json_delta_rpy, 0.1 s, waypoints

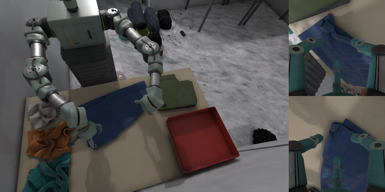R 696 -42 92, 21 0 -98, -97 -14 -21, 70, tips 0 -43 147, 37 22 146, -37 21 147. L 569 288 94, -36 0 -93, 92 14 -36, 69, tips 0 43 147, 37 -21 146, -37 -21 147. Base. Camera 886 153 897, -41 16 -90, 27 96 5

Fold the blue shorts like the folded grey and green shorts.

{"right": {"position": {"x": -35.8, "y": 6.3, "z": 17.5}, "rotation": {"roll": -0.1, "pitch": 0.3, "yaw": 0.0}, "thumb": {"thumb_x": 0.0, "thumb_y": -0.2, "thumb_z": 0.0}, "index": {"index_x": -0.1, "index_y": -0.1, "index_z": 0.8}, "middle": {"middle_x": -0.3, "middle_y": 0.2, "middle_z": 0.0}}, "left": {"position": {"x": 20.1, "y": -33.2, "z": 16.1}, "rotation": {"roll": -0.1, "pitch": -8.0, "yaw": 0.4}, "thumb": {"thumb_x": 0.0, "thumb_y": 0.2, "thumb_z": 0.0}, "index": {"index_x": -0.1, "index_y": -0.5, "index_z": 0.1}, "middle": {"middle_x": -0.3, "middle_y": -0.3, "middle_z": 0.1}}}
